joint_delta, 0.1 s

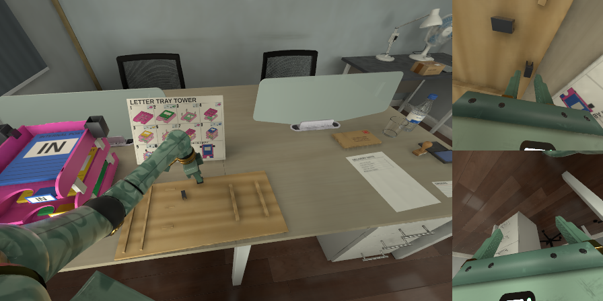R joints -45 -3 19 122 39 -59 -8, 169 -326 725, 41 0 -91, -2 100 -1, 110. L joints 35 24 -18 72 71 -103 -15, 538 295 804, 15 -19 -97, 82 57 1, 29. Torso joints 364. Base. Head 20 44. Camera 134 28 1405, 68 25 -69, 34 -94 0

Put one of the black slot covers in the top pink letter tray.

L497492495465475545464500 B500500500 E500501
